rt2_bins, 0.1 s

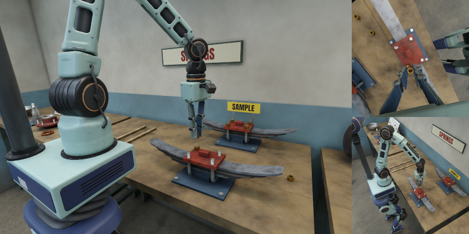R 325 -188 180, 0 1 -100, -97 24 0, 18. Base. Camera -233 -484 431, 79 54 -29, 55 -83 -6

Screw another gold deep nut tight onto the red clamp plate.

0 119 113 126 128 128 159 254 128 128 128
